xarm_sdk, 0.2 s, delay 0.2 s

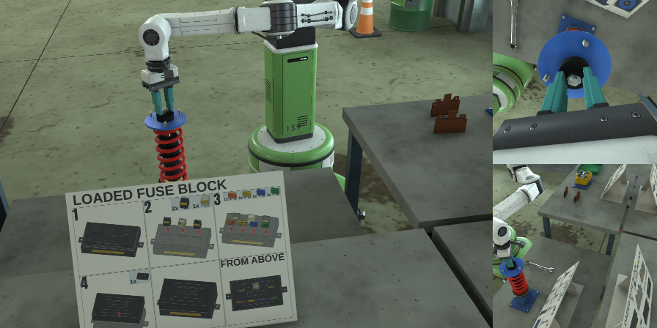R 510 -633 395, 1 0 -100, 33 -94 0, 27. Base. Camera 1956 -813 1079, -82 24 -53, 30 95 -4
arm.set_servo_cartesian([510.1, -632.9, 395.4, 179.9, -0.4, 19.3])
arm.set_gripper_position(245)
base.move(0.0, 0.0, 0.0)

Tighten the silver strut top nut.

arm.set_servo_cartesian([508.9, -632.6, 395.1, 179.6, -0.5, 18.7])
arm.set_gripper_position(0)
base.move(-0.1, 0.2, 0.0)
